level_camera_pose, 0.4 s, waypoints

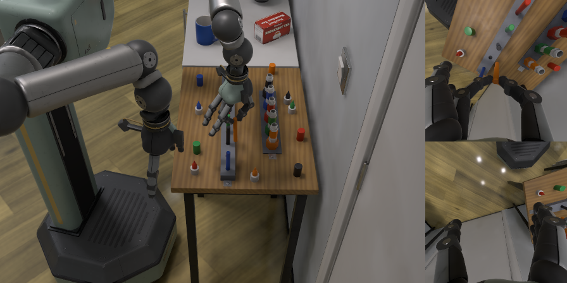R -127 895 764, 0 100 0, 25 0 97, 126, tips 0 -75 145, 23 74 147, 0 74 147, -23 74 147. L 57 977 1017, 0 100 1, 90 0 44, 7, tips 0 13 144, 23 -83 143, 0 -12 146, -23 -85 142. Base. Camera 1156, -1 73 69, 100 1 0
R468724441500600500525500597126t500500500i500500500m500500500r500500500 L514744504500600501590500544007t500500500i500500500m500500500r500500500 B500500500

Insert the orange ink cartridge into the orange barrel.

L533737512500600501590500544000t500490496i500505502m500515494r500496497
